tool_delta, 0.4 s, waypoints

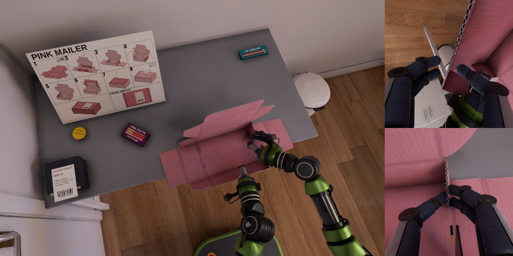R 293 960 328, -24 60 77, 95 0 30, 0, tips 0 -9 145, 12 6 146, -12 7 146. L 247 948 170, 22 82 52, -40 -41 82, 25, tips 0 22 146, 12 -21 146, -12 -21 147. Base. Camera 1770, 5 94 35, 100 -5 0

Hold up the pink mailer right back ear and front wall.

R496500503500497500501t500509495i500489495m500496499 L507506522500500500489t500494500i500505500m500505500 B499500500
